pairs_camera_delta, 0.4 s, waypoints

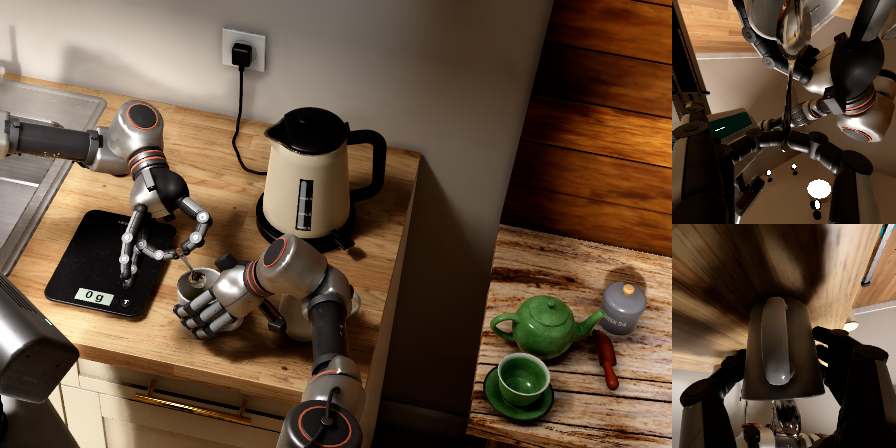R -215 127 1812, -65 29 70, -44 61 -66, 72, tips 0 -48 145, 23 39 146, 0 42 147, -23 38 146. L -234 49 1691, 36 85 -38, 92 -38 2, 2, tips 0 12 129, 23 -91 139, 0 -8 130, -23 -83 142. Base. Camera 1447, 7 -70 -71

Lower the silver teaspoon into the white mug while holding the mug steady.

R: position x=+0 y=+0 z=+0 rotation rx=+0.1 ry=+0.0 rz=+0.0 grip=-14 thumb thumb_x=+0 thumb_y=+10 thumb_z=+0 index index_x=+0 index_y=-4 index_z=-1 middle middle_x=+0 middle_y=-6 middle_z=-1 ring ring_x=+0 ring_y=-5 ring_z=-1 | L: position x=+2 y=+33 z=+42 rotation rx=-0.4 ry=+0.2 rz=+0.4 grip=-2 thumb thumb_x=+0 thumb_y=-3 thumb_z=-1 index index_x=+0 index_y=-1 index_z=+0 middle middle_x=+0 middle_y=+4 middle_z=-3 ring ring_x=+0 ring_y=+0 ring_z=+0 | base forward=+0 left=+0 turn_left=+0.0
